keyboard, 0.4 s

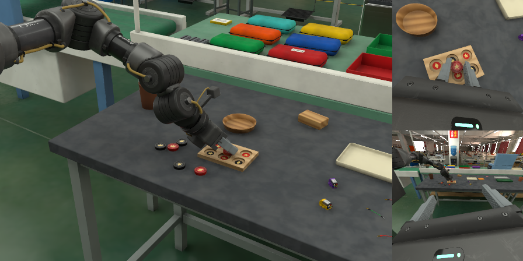R -280 318 247, 53 7 85, 83 -24 -50, 110. L 80 610 989, 63 71 31, 45 -1 -89, 29. Camera 641, 0 50 87, 100 0 0

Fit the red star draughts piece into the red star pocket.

L> r3 x6
